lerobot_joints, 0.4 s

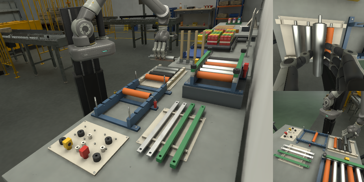R joints -94 36 -30 105 1 56 102, 254 482 169, 6 -9 -99, 51 -86 11, 33, tips 0 -28 175, 30 27 178, 0 28 178, -30 28 178. Torso joints 874. Base. Camera 1299 -231 538, -81 38 -45, 46 89 -8
{"j1.pos": -94.3, "j2.pos": 36.4, "j3.pos": -29.9, "j4.pos": 104.8, "j5.pos": 1.4, "j6.pos": 55.6, "j7.pos": 102.1, "grip.pos": 21, "thumb_x.pos": 0.0, "thumb_y.pos": -28.4, "thumb_z.pos": 175.5, "index_x.pos": 30.3, "index_y.pos": 27.1, "index_z.pos": 178.0, "middle_x.pos": 0.0, "middle_y.pos": 27.6, "middle_z.pos": 177.9, "ring_x.pos": -30.3, "ring_y.pos": 27.9, "ring_z.pos": 177.9, "t1.pos": 873.9, "forward.pos": 0.0, "left.pos": 0.0, "turn_left.pos": 0.0}

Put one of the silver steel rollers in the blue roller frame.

{"j1.pos": -83.5, "j2.pos": 27.9, "j3.pos": -28.7, "j4.pos": 118.0, "j5.pos": 6.9, "j6.pos": 44.9, "j7.pos": 90.6, "grip.pos": 12, "thumb_x.pos": 0.0, "thumb_y.pos": -5.6, "thumb_z.pos": 166.9, "index_x.pos": 30.3, "index_y.pos": 14.9, "index_z.pos": 174.9, "middle_x.pos": 0.0, "middle_y.pos": 17.1, "middle_z.pos": 175.0, "ring_x.pos": -30.3, "ring_y.pos": 16.8, "ring_z.pos": 175.1, "t1.pos": 874.1, "forward.pos": 0.0, "left.pos": 0.0, "turn_left.pos": 0.0}
